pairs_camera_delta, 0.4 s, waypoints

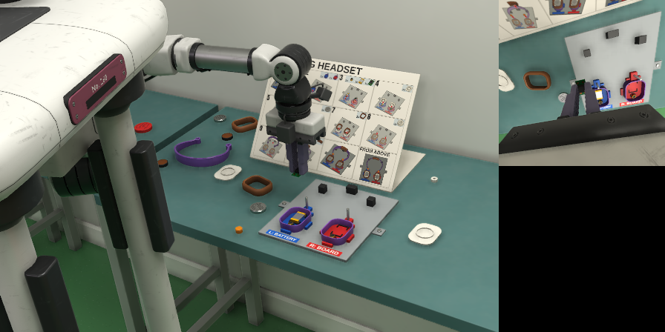R 101 2 1433, 10 86 49, 81 22 -55, 12. Base. Camera 1546, -10 -86 -49

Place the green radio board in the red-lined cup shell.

position x=+57 y=+59 z=-86 rotation rx=-0.1 ry=+0.1 rz=+0.0 grip=-3 | base forward=+0 left=+0 turn_left=+0.0
